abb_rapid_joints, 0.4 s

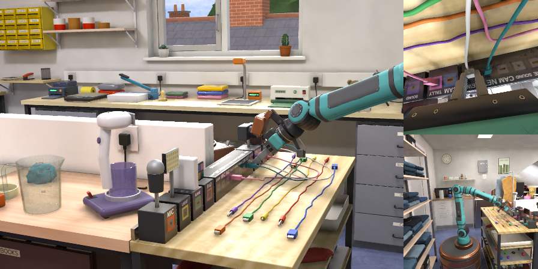R joints 0 -9 121 31 28 -42, 684 55 52, 66 24 -71, -35 94 0, 19. Base. Camera -344 1385 471, 68 -70 -19, -72 -69 -3
MoveAbsJ [-0.1,-9.4,121.4,31.0,28.3,-42.3], vmax, fine, tool0;
g_MoveTo 18.7;
Set_base [0.0,0.0,0.0];

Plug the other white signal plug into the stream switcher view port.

MoveAbsJ [-0.1,-9.4,121.3,31.0,28.3,-42.3], vmax, fine, tool0;
g_MoveTo 33.7;
Set_base [-0.3,-0.1,0.0];
